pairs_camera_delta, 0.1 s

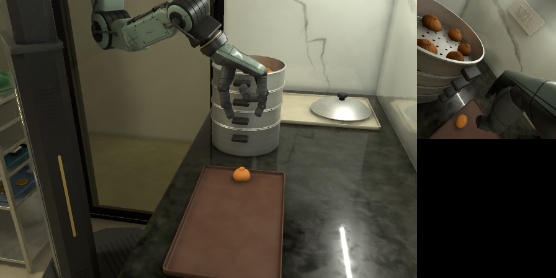R 85 -67 914, 4 95 31, 99 -7 11, 29, tips 19 23 148, 19 90 150, 8 52 89, -13 49 79. Base. Camera 1336, 0 -90 -44

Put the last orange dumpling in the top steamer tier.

position x=-1 y=+50 z=+10 rotation rx=+1.0 ry=-3.8 rz=-1.8 grip=+1 thumb thumb_x=+0 thumb_y=+0 thumb_z=+0 index index_x=+0 index_y=+0 index_z=+0 middle middle_x=+0 middle_y=+0 middle_z=+0 ring ring_x=+0 ring_y=+0 ring_z=-1 | base forward=+0 left=+0 turn_left=+0.0
